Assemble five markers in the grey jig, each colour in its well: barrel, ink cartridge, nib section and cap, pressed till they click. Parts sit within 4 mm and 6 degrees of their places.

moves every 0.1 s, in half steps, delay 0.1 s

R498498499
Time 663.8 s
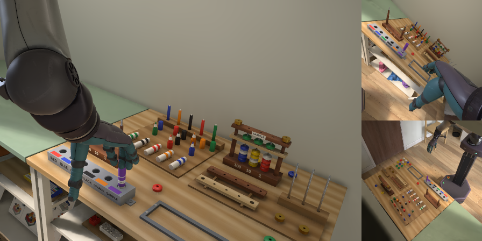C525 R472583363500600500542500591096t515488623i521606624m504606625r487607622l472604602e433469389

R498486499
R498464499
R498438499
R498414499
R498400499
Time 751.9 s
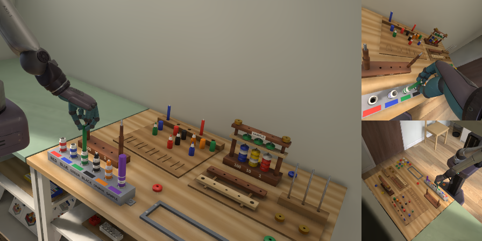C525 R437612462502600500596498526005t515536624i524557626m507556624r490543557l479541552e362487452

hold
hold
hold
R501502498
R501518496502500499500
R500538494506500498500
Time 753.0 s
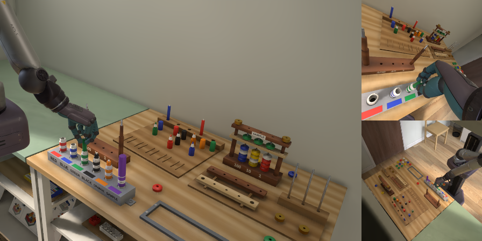C525 R437625461504600504596495526005t515536624i524557626m507556624r490543557l479541552e366502468

R501526496t500499500i500501500m500501500
Rt500497500i500503500m500504500
Rt500495500i500505500m500506500
Rt500495499i500507499m500507500r500500502l500499503
Rt500497500i500504499m500507501r500497504
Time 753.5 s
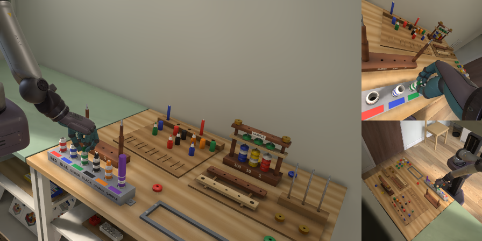C525 R437630461504600504596495526013t515532625i524561626m507560624r490543557l479541552e367506471

Rm500503501r500499504
R500494500t500497500i500503500m500504501l501498503
R502470499r500500502l501498503
R503440505500498500500r500500502
R514410521r500500502l500500502
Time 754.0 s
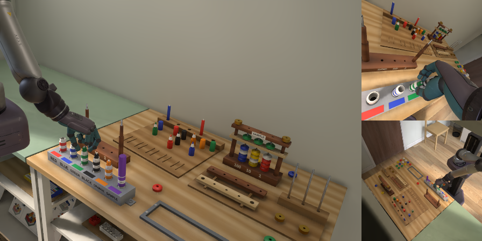C525 R437628461504600504596495526024t515528624i524566625m507567625r490541562l479538557e367502468

R525394541498496501500r500500502
R543400567498496501500r500500502
R557416588498494501500l500501501
R567440604498494501500r500499501
R572458613498494501500r500499501
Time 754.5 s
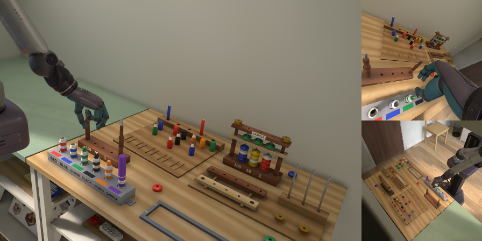C525 R443610472503600503596496529024t515527624i524567625m507567625r490541565l478539559e369485454

R575474619
R576486621500494500500
R576496623501494502500
R576502623501494502500
R578506622501494502500
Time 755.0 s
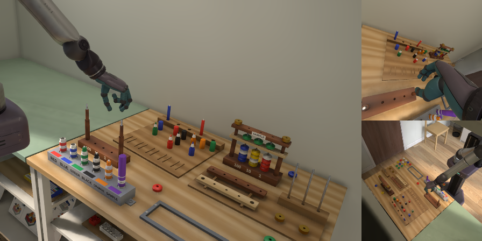C525 R458606496502600502594497533025t515527624i524567625m507567625r490540566l478539559e381489461

R576510621500494500500
R576514621500494500500
R575518619
R575522619500496500500
R573524619501496502500
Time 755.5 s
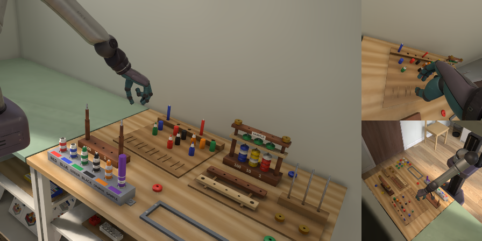C525 R473608521502600501593498536025t515527624i524567625m507567625r490540566l478539559e394500472

R573528619501494502500
R573530619501494502500
R575534617500494500500
R573536617500494500500
R569538612500494500500
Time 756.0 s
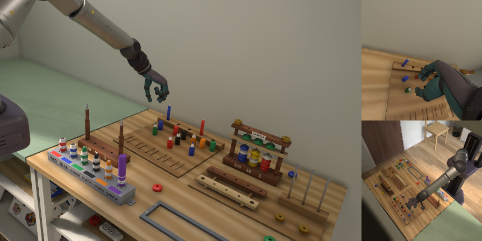C525 R488615545500600500592500539025t515527624i524567625m507567625r490540566l478539559e410519481

R563540603500494500500
R551534584
R537528562
R522514537502498499500
hold
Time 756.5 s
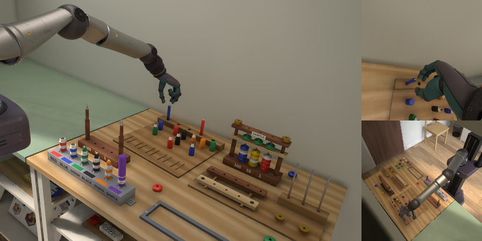C525 R499622563500600499591500542025t515527624i524567625m507567625r490540566l478539559e425543482

hold
hold
hold
hold
R501514498
R501528498t500504500i500495500m500495500
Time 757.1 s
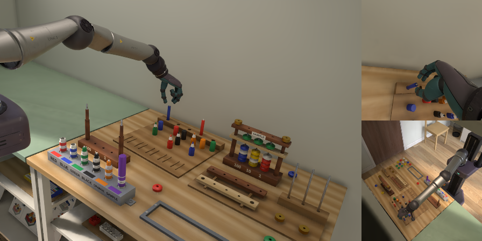C525 R500622565500600500590500543025t515527624i524567625m507567625r490540566l478539559e426545481

R501540498
R501540496i500495500m500494500
R501528496t500503500i500495500m500495500
Rt500503500
Rt500503500
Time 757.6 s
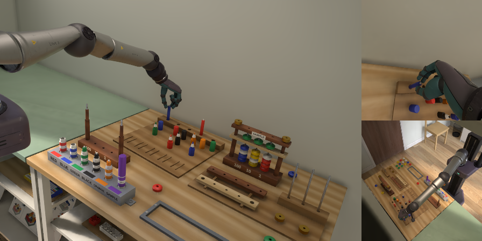C525 R501629565500600500590500543013t515532624i524560625m507560626r490540566l478539559e428551481

Rt500503500i500497500m500497500
Rt500503500
Rt499500500i499499500
Rt500504499i499498499m500498499r500500499
Rt501509497i499496498m499496497r500500497l501500497
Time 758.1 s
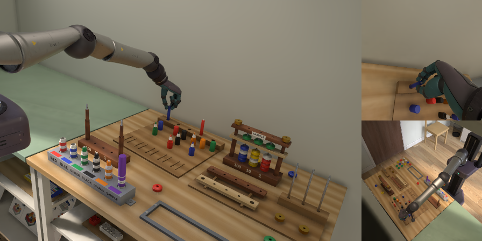C525 R501630565500600500590500543008t515534624i524557626m507557626r490540566l478539559e428551481

Rt501511496i499495498m499495497
R499492496t501510497r500500497
R499466496i499494498r500500497l501501498
R495438491l501501498
R480426472r500500497l500500498
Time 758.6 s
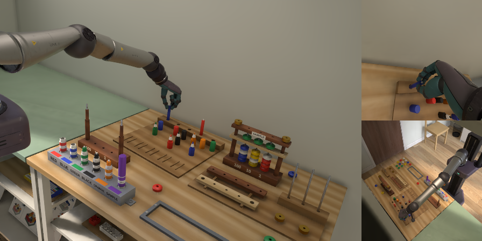C525 R500628565500600500590500543005t515536624i524557625m506556625r490540561l479540556e427547481

R461432448500502500500l500500498
R443444426500504500500r500501497l500500498
R430454407500506500500
R419460391500506500500m500496499r500501498l500501498
R412468381500506500500
